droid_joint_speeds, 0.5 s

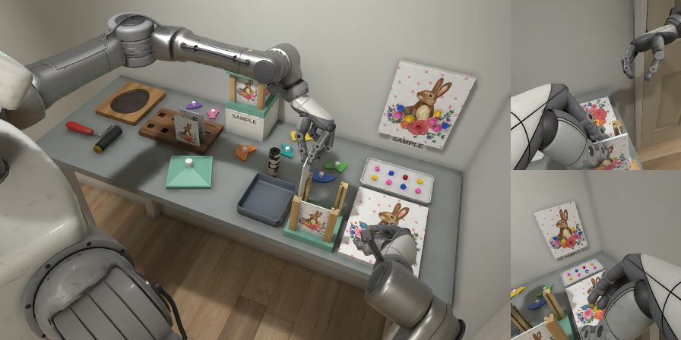R joints 6 39 20 112 -117 70 -139, 571 -328 209, 25 70 -67, 94 -34 0, 30, tips 15 27 134, 25 74 135, 6 74 135, -11 74 131. L joints 84 32 -72 87 104 -51 11, 643 -108 244, -33 -17 -93, -47 88 1, 0, tips 17 -41 134, 25 -54 136, 6 -56 134, -11 -47 60. Torso joints 798. Base. Camera 38 -484 892, 52 48 -71, 69 -72 3

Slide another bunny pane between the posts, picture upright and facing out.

[0.00, 0.00, 0.00, 0.00, 0.00, 0.00, 0.00, 0.71, 0.000, 0.000, 0.000, 0.000, 0.000, 0.000, 0.000, 0.000, 0.000, 0.000, 0.000, 0.000, -0.06, -0.02, -0.01, -0.02, -0.03, 0.03, -0.04, 1.00, 0.000, 0.000, 0.000, 0.000, 0.000, 0.000, 0.000, 0.000, 0.000, 0.000, 0.000, 0.000, 0.000, 0.000, 0.000, 0.000]
